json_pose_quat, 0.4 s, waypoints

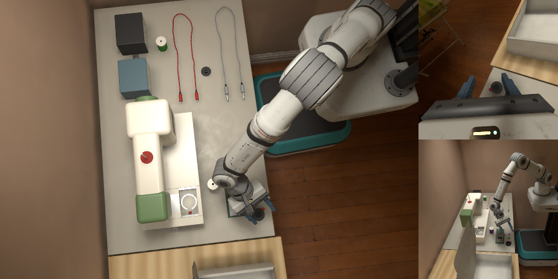R 418 463 886, -43 61 -66, 89 41 -19, 60. Camera 577 390 1968, -4 -17 -98, -98 19 0
{"arm": {"position": [0.418, 0.463, 0.886], "rotation": [0.385, -0.525, -0.746, -0.141], "gripper": 0.060}}

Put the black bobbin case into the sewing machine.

{"arm": {"position": [0.422, 0.462, 0.841], "rotation": [0.412, -0.275, -0.860, -0.123]}}
